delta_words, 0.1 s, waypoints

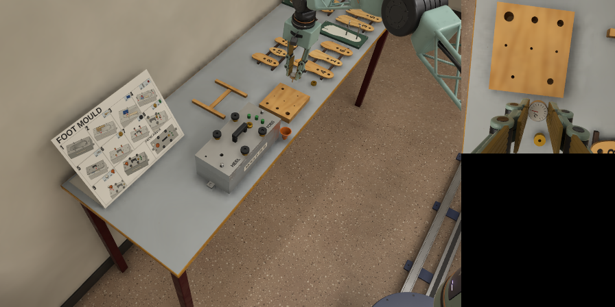R 275 1087 1300, -1 100 1, -80 -1 61, 30. Base. Camera 1187, 0 79 62, 100 -1 0

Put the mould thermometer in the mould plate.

R left 60 up 73 near 76 tipnear 1 cw 10 close 9 B500500500
